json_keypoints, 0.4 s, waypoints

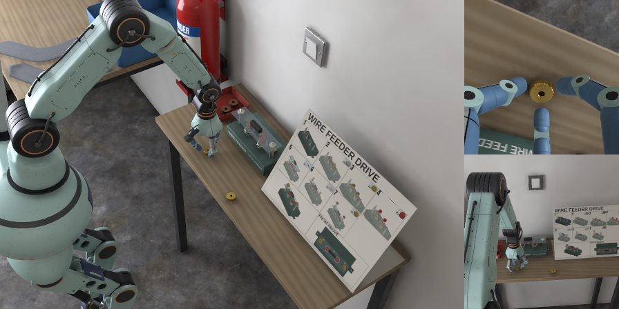R 457 -28 28, 0 0 -100, 8 100 0, 36, tips 0 -26 147, 23 13 146, -22 13 146. Base. Camera -75 -1178 1361, 32 60 -73, 88 -47 1
{"arm": {"points": [456.8, -27.9, 147.6, 454.3, -55.9, 27.7, 458.8, -0.4, 27.6], "thumb": [0.0, -26.2, 146.7], "index": [22.7, 13.1, 146.3], "middle": [-21.8, 12.5, 146.2]}, "base": [0.0, 0.0, 0.000]}

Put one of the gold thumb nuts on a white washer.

{"arm": {"points": [457.4, -27.6, 137.7, 454.9, -55.6, 17.8, 460.1, -0.1, 17.7], "thumb": [0.0, -27.2, 146.0], "index": [23.0, 13.3, 146.4], "middle": [-22.2, 12.6, 146.3]}, "base": [-0.9, 0.3, 0.000]}
